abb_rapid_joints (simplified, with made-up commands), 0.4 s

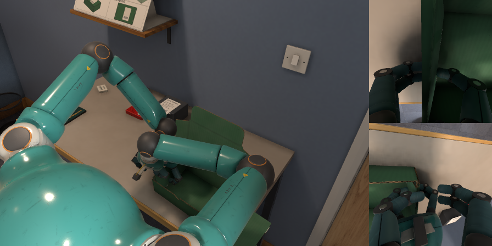R joints 106 24 -79 111 58 -75 13, 404 148 82, 31 32 -90, -21 94 27, 22, tips 0 -19 128, 12 20 131, -12 20 130. L joints 132 47 -128 110 -78 43 -15, 450 117 17, 0 -1 -100, -2 -100 1, 16, tips 0 18 130, 12 -15 130, -12 -15 130. Torso joints 406. Base. Camera -128 -407 871, 63 49 -61, 63 -78 2
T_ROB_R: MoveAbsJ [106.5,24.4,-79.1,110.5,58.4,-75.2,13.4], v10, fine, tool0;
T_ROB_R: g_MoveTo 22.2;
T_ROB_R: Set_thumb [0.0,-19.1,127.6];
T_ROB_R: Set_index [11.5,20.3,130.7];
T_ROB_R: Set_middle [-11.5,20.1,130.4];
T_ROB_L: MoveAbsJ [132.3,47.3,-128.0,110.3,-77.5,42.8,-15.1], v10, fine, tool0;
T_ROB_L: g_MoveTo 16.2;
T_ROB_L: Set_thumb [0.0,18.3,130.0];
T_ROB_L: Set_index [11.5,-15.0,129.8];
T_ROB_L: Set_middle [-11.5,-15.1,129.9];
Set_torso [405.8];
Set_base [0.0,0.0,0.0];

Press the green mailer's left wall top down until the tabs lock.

T_ROB_R: MoveAbsJ [105.3,24.4,-80.0,109.9,57.1,-74.1,13.1], v20, fine, tool0;
T_ROB_R: g_MoveTo 27.8;
T_ROB_R: Set_thumb [0.0,-24.5,132.0];
T_ROB_R: Set_index [11.5,20.1,130.5];
T_ROB_R: Set_middle [-11.5,20.7,130.3];
T_ROB_L: MoveAbsJ [132.6,47.3,-127.9,110.4,-77.3,43.1,-15.1], v10, fine, tool0;
T_ROB_L: g_MoveTo 1.6;
T_ROB_L: Set_thumb [0.0,3.0,119.7];
T_ROB_L: Set_index [11.5,-4.4,124.1];
T_ROB_L: Set_middle [-11.5,-4.4,124.0];
Set_base [-0.1,0.1,0.0];
